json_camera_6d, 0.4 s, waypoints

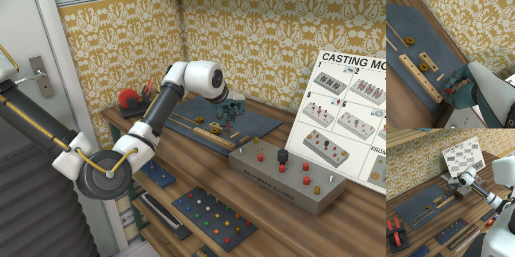R 99 -11 893, 17 85 51, 50 -52 70, 7, tips 15 35 125, 24 56 126, 7 57 125, -10 41 60, -21 40 55. Base. Camera 522, -10 -87 -48
{"arm": {"position": [0.099, -0.011, 0.893], "rotation": [-0.852, -0.134, 0.506, 0.496, -0.517, 0.698], "gripper": 0.007, "thumb": [0.015, 0.035, 0.125], "index": [0.024, 0.056, 0.126], "middle": [0.007, 0.057, 0.125], "ring": [-0.010, 0.041, 0.060], "little": [-0.021, 0.040, 0.055]}, "base": [0.000, 0.000, 0.000]}

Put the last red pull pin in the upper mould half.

{"arm": {"position": [0.169, 0.001, 0.829], "rotation": [-0.797, -0.249, 0.550, 0.596, -0.475, 0.647], "gripper": 0.000, "thumb": [0.016, 0.042, 0.123], "index": [0.023, 0.053, 0.125], "middle": [0.006, 0.054, 0.124], "ring": [-0.010, 0.041, 0.060], "little": [-0.021, 0.040, 0.055]}, "base": [0.000, 0.000, 0.000]}
